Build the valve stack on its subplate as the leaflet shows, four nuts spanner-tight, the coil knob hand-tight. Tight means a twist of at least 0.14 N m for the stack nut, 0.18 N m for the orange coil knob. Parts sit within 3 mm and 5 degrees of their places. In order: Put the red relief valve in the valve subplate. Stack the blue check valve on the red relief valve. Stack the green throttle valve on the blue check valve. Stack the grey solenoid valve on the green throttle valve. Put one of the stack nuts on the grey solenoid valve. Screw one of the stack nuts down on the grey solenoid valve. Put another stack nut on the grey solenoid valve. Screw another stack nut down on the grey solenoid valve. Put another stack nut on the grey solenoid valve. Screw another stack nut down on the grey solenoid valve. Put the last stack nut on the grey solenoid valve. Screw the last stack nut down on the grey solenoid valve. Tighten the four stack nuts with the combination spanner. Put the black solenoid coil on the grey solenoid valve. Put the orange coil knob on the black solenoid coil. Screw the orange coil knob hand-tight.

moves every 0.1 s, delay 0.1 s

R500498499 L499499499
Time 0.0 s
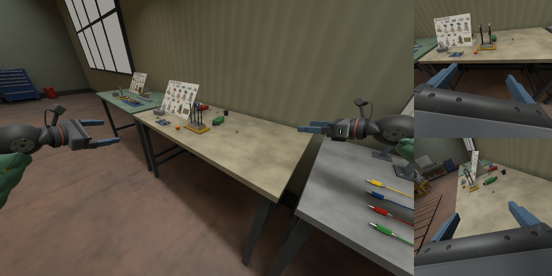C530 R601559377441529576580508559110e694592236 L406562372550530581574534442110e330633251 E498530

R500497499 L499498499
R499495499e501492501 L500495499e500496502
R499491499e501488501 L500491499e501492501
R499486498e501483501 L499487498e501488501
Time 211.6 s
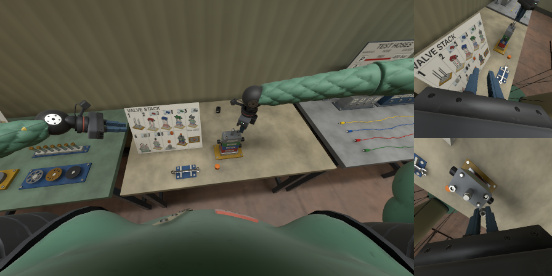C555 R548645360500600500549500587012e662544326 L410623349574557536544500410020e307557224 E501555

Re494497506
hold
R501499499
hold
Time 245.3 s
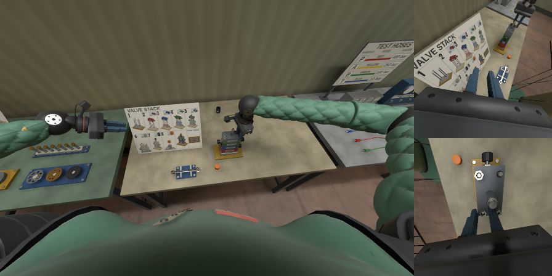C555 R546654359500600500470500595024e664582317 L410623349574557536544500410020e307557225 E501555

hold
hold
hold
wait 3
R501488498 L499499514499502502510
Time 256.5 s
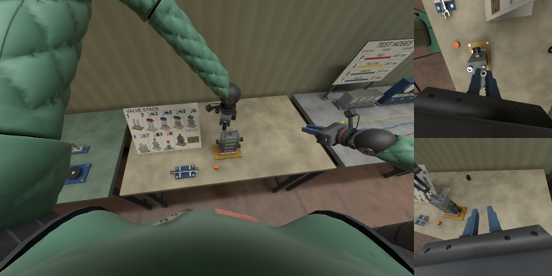C555 R613624349462557573589500546020e693550205 L525644365500600500523500597012e440495359 E501555

hold
L499499499
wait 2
L501507499
L502514499
L502514499
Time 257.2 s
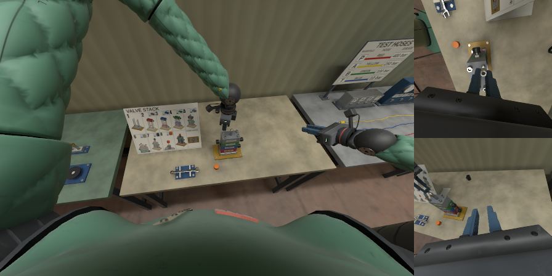C555 R613624349462557573589500546020e693549205 L525646365500600500523500597012e441495360 E501555

L501510499
L500507499
L499504498
L498502498
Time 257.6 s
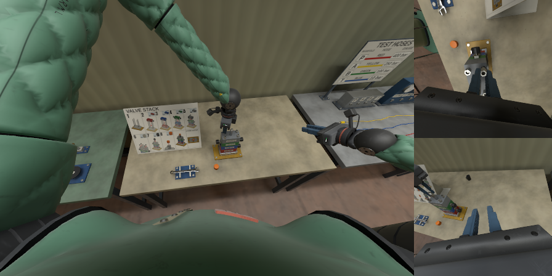C555 R613624349462557573589500547020e693549205 L526651365500600500523500597012e444499361 E501555

L498502499
L499501499
hold
hold
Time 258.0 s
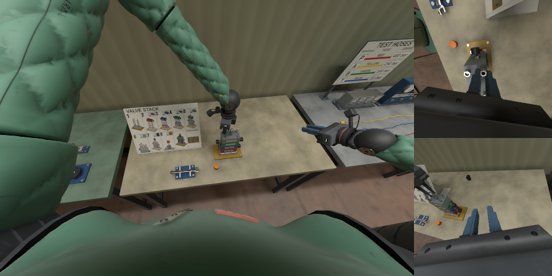C555 R613624349462557573589500546020e693549205 L526652365500600500523500597012e444500361 E501555

L499499498500524500500
L498499497500548500500
L498499496500557500500e473533511
L498499496500559500500e450559516
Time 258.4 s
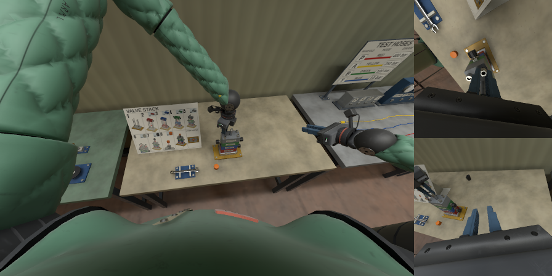C555 R613624349462557573589500547020e693549205 L525652364499600501570500571012e438505363 E501555

L497499497499557500500e452560514
R497498499500500500500 L497499498499556499500
R499498498 L498499498499556499500
L498499498500555500500
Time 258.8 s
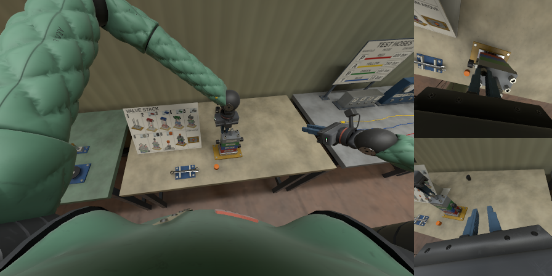C555 R613623348462557573589500547020e694549204 L525652364500600500600500507012e425519366 E501555

L497499499500556500500e500505501
L497499499500556500500
L497499499500555501500
L497499499500554500500e501508502
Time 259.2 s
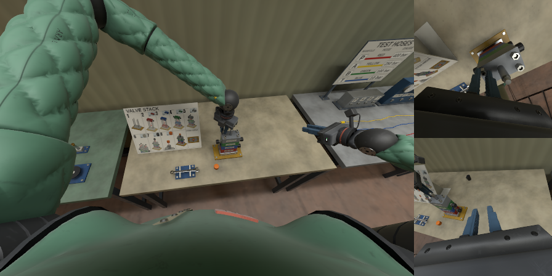C555 R614624348462557573589500546020e693549205 L524652364500600500566500425012e423521367 E501555

L498499500500555500500
L498499500500555500500e503504501
L498499500500555500500
L498499500500555501500
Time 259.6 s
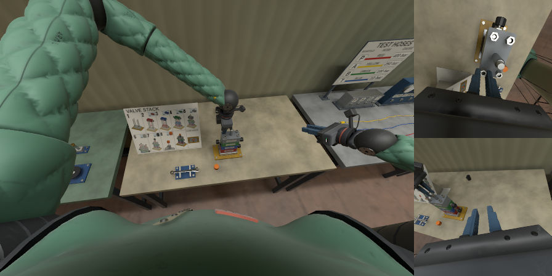C555 R614624348462557573589500546020e693549205 L524652365501600500502500400012e422521367 E501555

L499499500500556501500e503506502
L499499500500555500500
L500499500500556500500e504505502
L500499500500555500500
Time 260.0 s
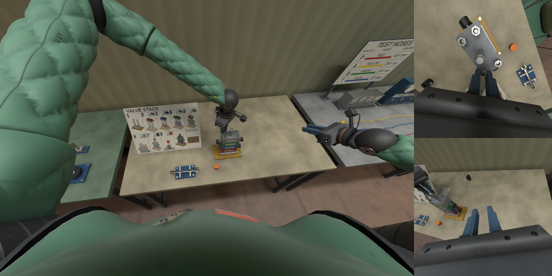C555 R613624348462557573589500546020e693549205 L524652365500600500429500430012e422522367 E501555

L500498500500556500500e505506502
L500498499500555500500
L500498499500556500500e506504501
L500498499500555500500
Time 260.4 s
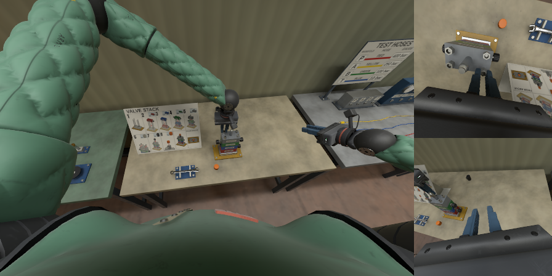C555 R614624349462557573589500546020e693549205 L525653366500600500401500514012e422523367 E501555

L500498498500556500500
L500498498501555500500e505506502
L500498498500556500500
L500498497500555500500e507502501
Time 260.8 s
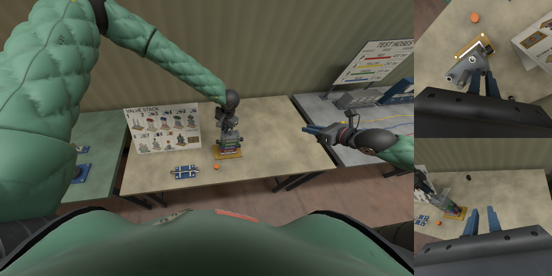C555 R613624348462557573589500546020e693550205 L526653365500600500434500575012e422524367 E501555

L500498497500554500500
L499498498501537500500
L499498498500516500500
hold
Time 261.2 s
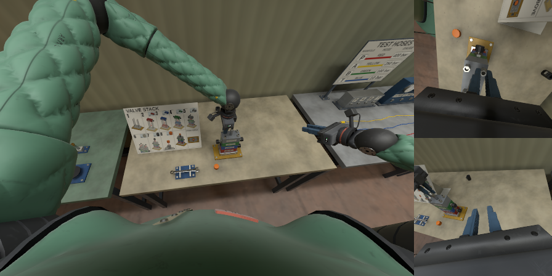C555 R613623348462557573589500546020e693549205 L526652365500600500491500600012e422524367 E501555

hold
L497498499500500500510
L496497498500499500508
L496497498500494500500
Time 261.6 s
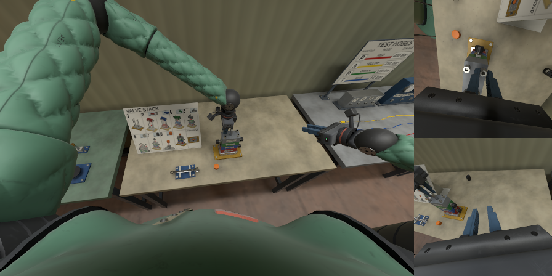C555 R613623348462557573589500546020e693549205 L525652365500600500492500600022e422524367 E501555

L497498499500486500500
L498499500500470500500e505501501
L499499499500454500500
L500499499500445500500
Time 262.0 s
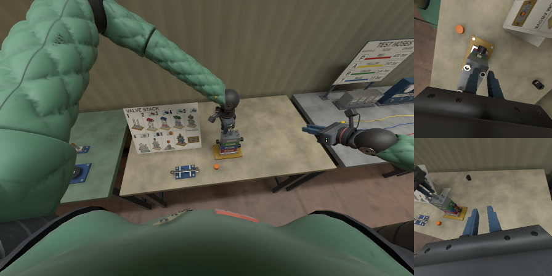C555 R614624349462557573589500546020e693549205 L525652365500600500452500588020e422523367 E501555

L499499499500445500500e504503501
L498498499500444500500
L499498498500444500500
L499499499500445500500e505503502
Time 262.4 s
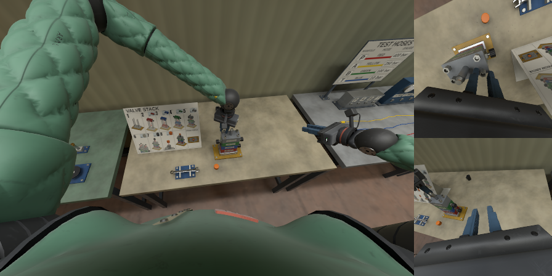C555 R614623349462557573589500546020e693549205 L525652365500600500403500524020e422523367 E501555

L499499499500445500500
L499499499501445500500
L499499499500445500500e504504501
L499498499500445500500
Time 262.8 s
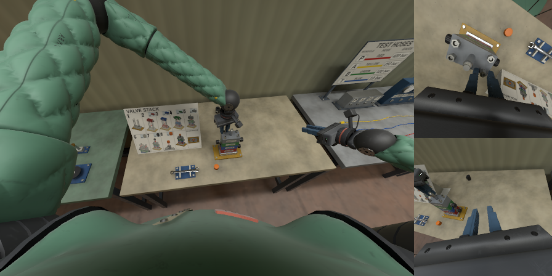C555 R614624349462557573589500546020e693549205 L525653365500600500410500456020e422523367 E501555

L499498499500444500500e505502501
L499499498500444500500
L499499499501444500500e505502501
L498499499501444500500
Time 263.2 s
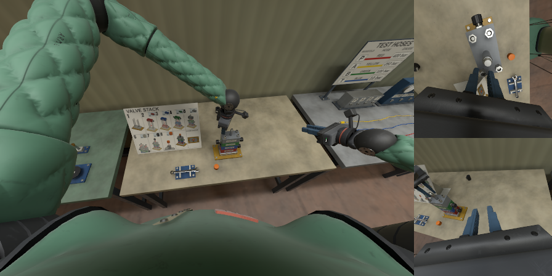C555 R614624349462557573589500546020e693549205 L525652365500600500481500402020e423523367 E501555

L499498499500444500500e505502501
L499498499500444499500
L499498499501444500500e506500501
L499499498500445500500
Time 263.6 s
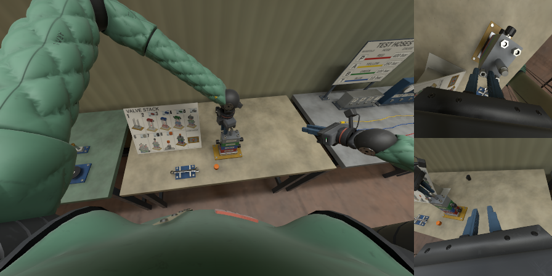C555 R614624349462557573589500546020e693549205 L525652365500600500549500413020e423522367 E501555

L500498499500444500500e506501501
L499499499500444500500
L499498499501445500500e506501501
L499499498500445500500e506501501
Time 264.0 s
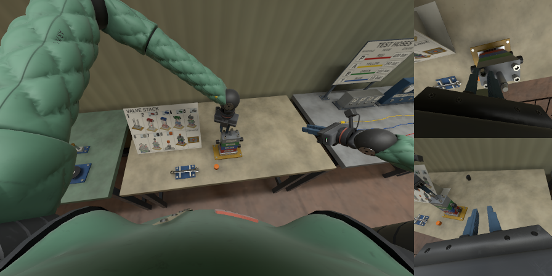C555 R614624349462557573589500546020e693549205 L525652365500600500599500486020e424521367 E501555

L499499499500444500500
L499499499500446500500
L499499499500463500500e505502501
L498499499500484500500
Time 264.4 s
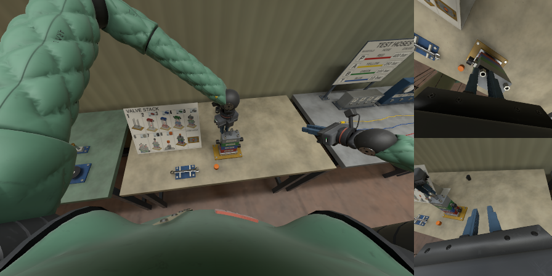C555 R614624349462557573589500546020e693549205 L525652365500600500585500552020e424520367 E501555

hold
hold
L499498499501501500480
hold
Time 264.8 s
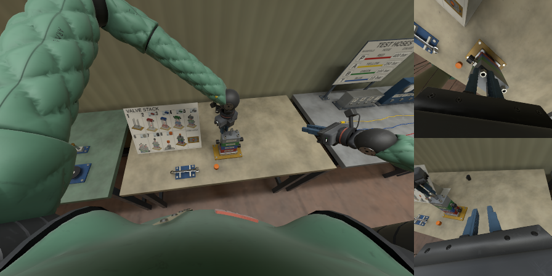C555 R614624349462557573589500546020e693549205 L525652365500600500582500557020e424519367 E501555

L499499499500500500500
L499499499
hold
L499499499500505500500
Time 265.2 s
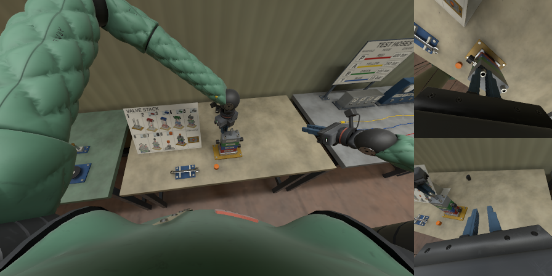C555 R614624349462557573589500546020e693549205 L525652365500600500582500557012e425519367 E501555

L499499499500511500500
L499499499500527500500e489525504
L499499499500544500500
L498499499500553499500
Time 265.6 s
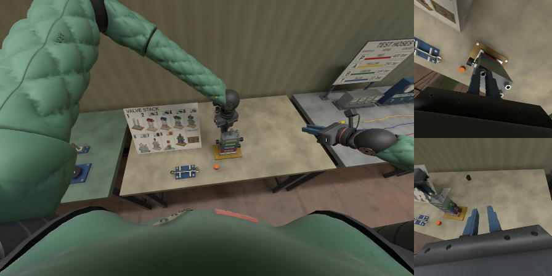C555 R613624349462557573589500546020e693549205 L525652365499600500595501532012e422523367 E501555

L499499499500555499500
L499499499500556500500e504504501
L499499499500556500500
L499499499500556500500e505503501
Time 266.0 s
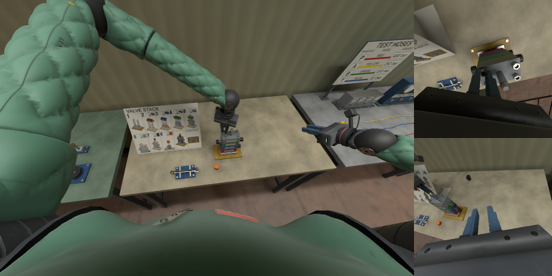C555 R614624349462557573589500546020e693549205 L525652365500600500588500453012e420526367 E501555

L499499499500556500500
L499499499500556500500e506502501
L499499499500555500500
L499499499500556500500
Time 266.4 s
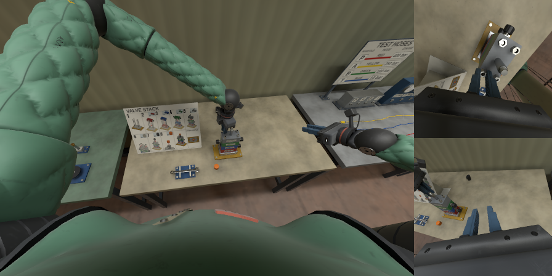C555 R614623349462557573589500546020e693549205 L525652365500600500526500404012e420525367 E501555

L499499499500556500500e503505502
L499499499500556500500
L499499499500556500500e505502501
L499499499500555500500
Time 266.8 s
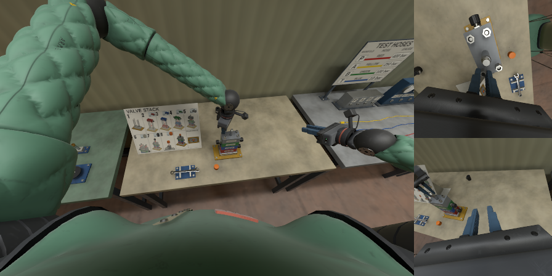C555 R614624349462557573589500547020e693549205 L525653365500600500447500415012e420526367 E501555

L499499499500555500500e504503501
L499499499500556500500
L499499499500555500500e505503501
L499499499500556500500
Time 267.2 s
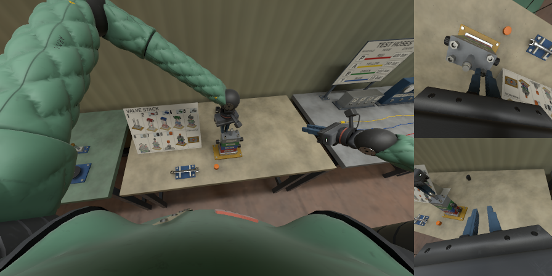C555 R614624349462557573589500546020e693549205 L525652365500600500402500480012e421525367 E501555

L499499499500555500500e504502501
L499499499500556500500
L499499499500556500500
L499499499500555500500e503505502
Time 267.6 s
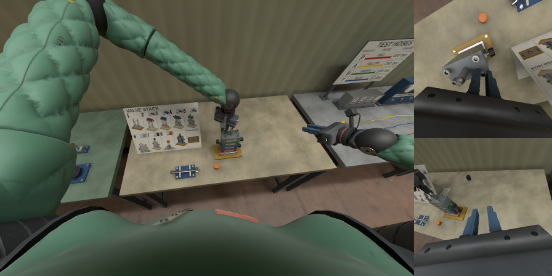C555 R614623349462557573589500546020e693549205 L525652365500600500418500558012e421525367 E501555

L499499499500556500500
L499499499500556500500e506501501
L499499499500541500500
L499499499500520500500
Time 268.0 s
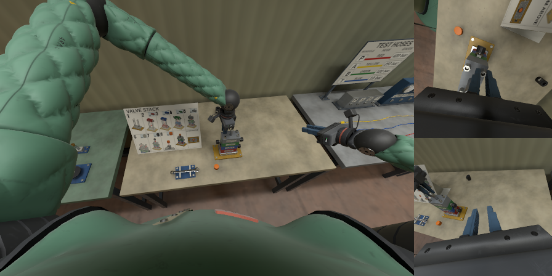C555 R614624349462557573589500546020e693549205 L525652365500600500484500599012e421525367 E501555

hold
hold
L499499499500499500510
L499499499500500500508
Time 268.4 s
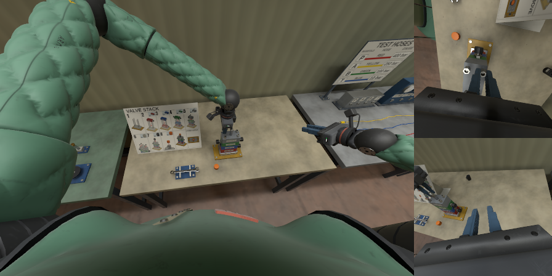C555 R614624349462557573589500546020e693549205 L525652365500600500494500600012e421525367 E501555

hold
hold
hold
L498499498500496500500
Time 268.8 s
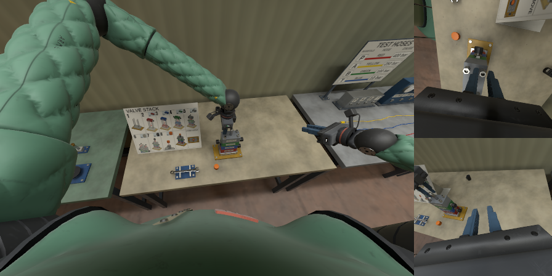C555 R614624349462557573589500546020e693549205 L525652365500600500494500600020e421525367 E501555

L498499498500490500500
L499499499500477499500
L499498499501460499500e504503501
L499498499500448500500
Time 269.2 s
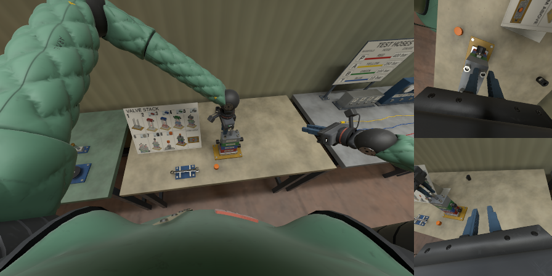C555 R614624349462557573589500546020e693549205 L525652365500600500470500595020e420526367 E501555

L500498499500444500500e506501501
L499499499500444500500
L499498499500444500500
L499499499500445500500e503506502
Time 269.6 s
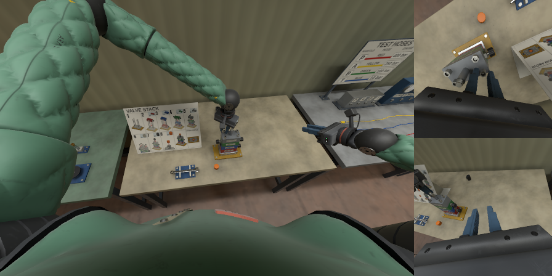C555 R614623349462557573589500546020e693549205 L525652365500600500410500544020e421525367 E501555

L498499499500444500500
L499499499500444500500e504502501
L499499499500444500500
L499498499501445500500
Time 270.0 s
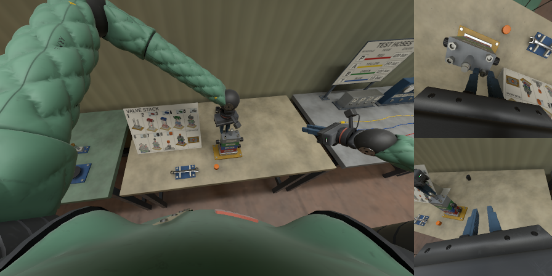C555 R614624349462557573589500546020e693549205 L525652365500600500407500464020e421525367 E501555

L499498498501445500500e503502501
L499499498500445499500
L499499499500444499500e503503501
L498499499500444500500
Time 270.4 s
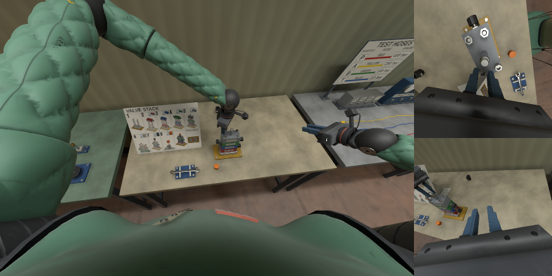C555 R614623349462557573589500546020e693549205 L525652365500600500461500408020e420525367 E501555

L499498499500444500500
L499499499500445500500e504504502
L499499499500445500500
L499499499500444500500
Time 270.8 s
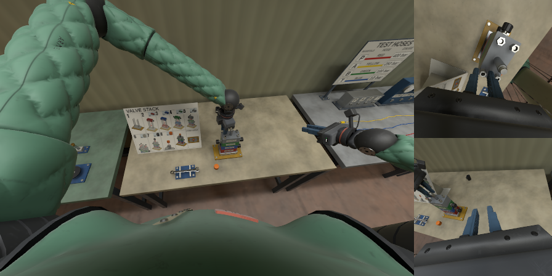C555 R614624349462557573589500547020e693550205 L525653365500600500541500409020e420526367 E501555

L499499498500445500500e504505501
L499498499501444500500
L499498499501445500500e506503501
L499499499500445500500
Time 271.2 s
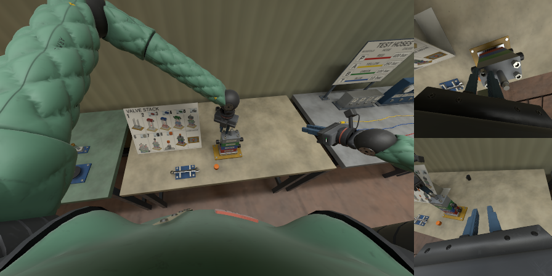C555 R614624349462557573589500546020e693549205 L525653365500600500594500467020e420526367 E501555

L499499499500444500500e504503501
L499499499500444500500
L499498499500455500500e504503501
L499498499500475500500
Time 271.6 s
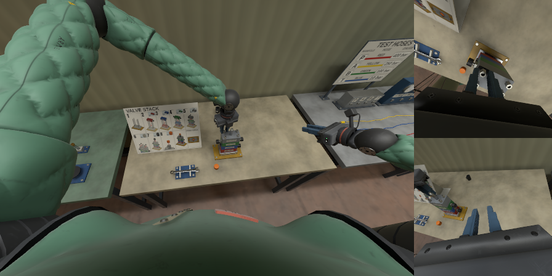C555 R614623349462557573589500546020e693549205 L525652365500600500589500545020e420526367 E501555

hold
hold
L499499499500501500480
hold
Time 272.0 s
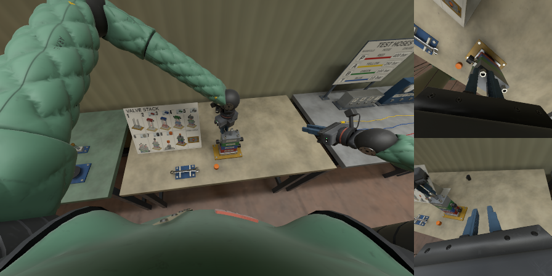C555 R614623349462557573589500546020e693549205 L525652365500600500583500556020e420526367 E501555

hold
hold
hold
L499499499500505500500
L499499499500512500500
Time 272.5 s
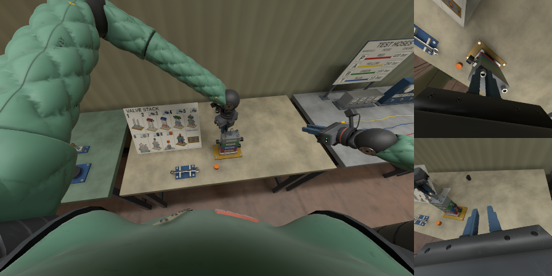C555 R614623349462557573589500546020e693549205 L525652365500600500583500555012e420526367 E501555

L499499499500528499500e503503501
L499499499500545499500
L499499499500554500500
L499499499501554500500e504501501
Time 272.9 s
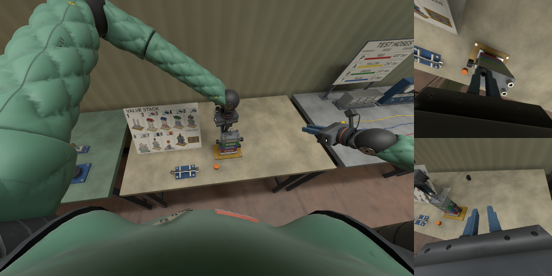C555 R614624349462557573589500546020e693549205 L525652365500600500598500518012e420526367 E501555

L499499499501555500500
L499499499500555500500
L499499499500555500500e503503501
L499499499500555500500
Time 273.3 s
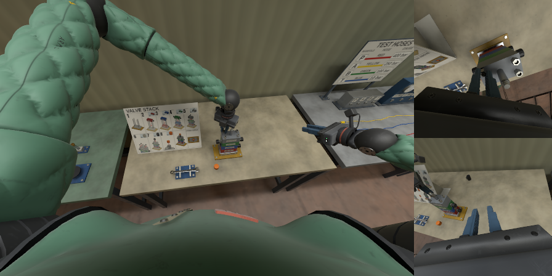C555 R614624349462557573589500546020e693549205 L525652365500600500581500441012e420526367 E501555

L499499499500556500500e504502501
L499499499500555500500
L499499499500554500500
L499499499500555500500e504504502
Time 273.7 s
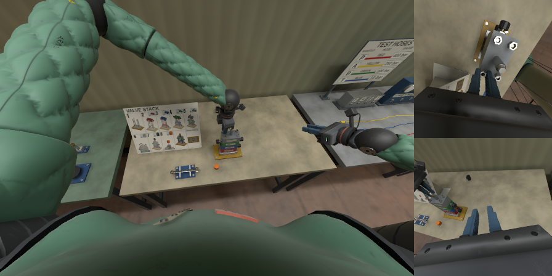C555 R614623349462557573589500547020e693549205 L525652365500600500512500401012e421525367 E501555

L499499499500556500500
L499499499500556500500e505502501
L499499499500556500500
L499499499500555500500e504503501
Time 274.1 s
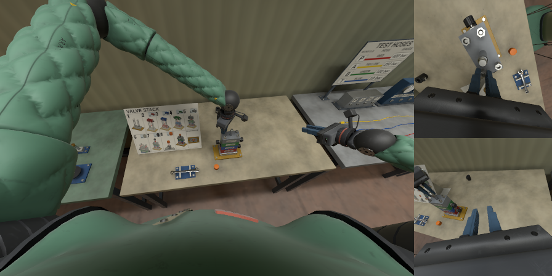C555 R614624349462557573589500547020e693549205 L525653365500600500437500423012e421526367 E501555

L499499499500556500500
L499499499500557500500
L499499499500556500500e504503501
L499499499500556500500
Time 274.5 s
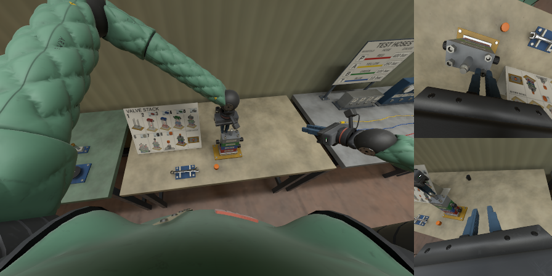C555 R614624349462557573589500546020e693549205 L525653365500600500400500492012e420526367 E501555

L499499499500555500500
L499499499500556500500e505502501
L499499499500555500500
L499499499500555500500
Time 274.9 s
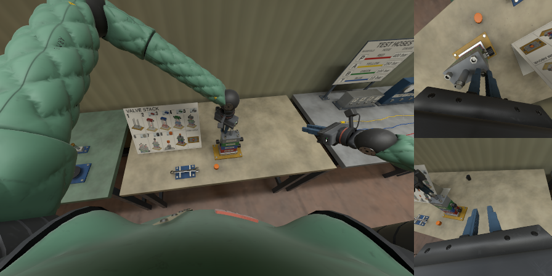C555 R614624349462557573589500546020e693549205 L525652365500600500427500568012e421525367 E501555

L499499499501555500500e504504501
L499499499501540500500
L499499499500518500500
hold
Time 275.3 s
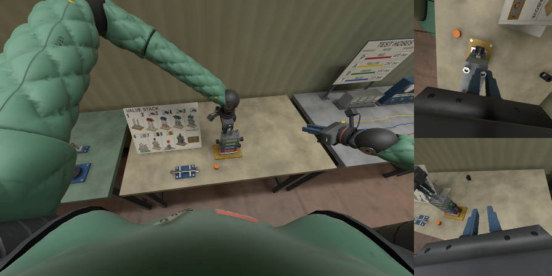C555 R614623349462557573589500547020e693549205 L525652365500600500490500599012e421525367 E501555

hold
L499499499500500500510
L499499499500500500508
hold
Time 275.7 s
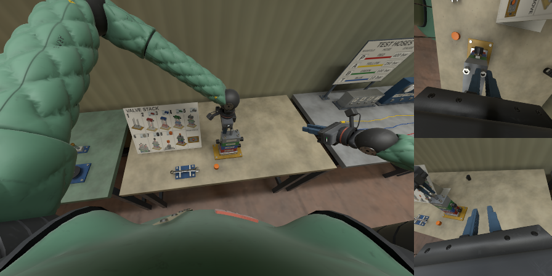C555 R614623349462557573589500546020e693549205 L525652365500600500494500600014e421525367 E501555

hold
hold
L498498498501496500500
L498498498501490500500
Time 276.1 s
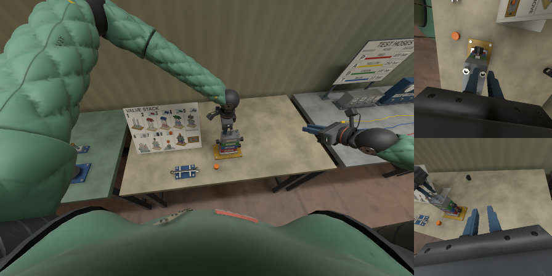C555 R614623349462557573589500546020e693549205 L525652365500600500493500600020e421525367 E501555

L499499499500475500500e504504502
L499499499500458500500
L499499499500448500500e504502501
L499499499500445500500
